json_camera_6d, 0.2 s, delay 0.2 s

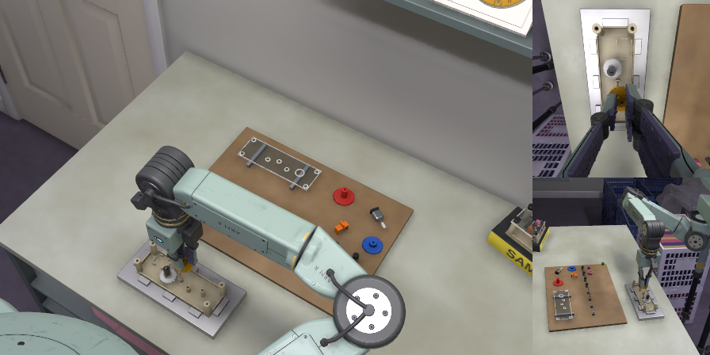R -152 146 1202, 0 60 80, 55 -67 51, 10. Base. Camera 1148, 1 -61 -80
{"arm": {"position": [-0.152, 0.146, 1.202], "rotation": [-0.835, -0.439, 0.331, 0.550, -0.665, 0.506], "gripper": 0.010}, "base": [0.000, 0.000, 0.000]}

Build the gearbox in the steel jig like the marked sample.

{"arm": {"position": [-0.162, 0.156, 1.213], "rotation": [-0.835, -0.442, 0.327, 0.550, -0.663, 0.508], "gripper": 0.000}, "base": [0.000, 0.000, 0.000]}
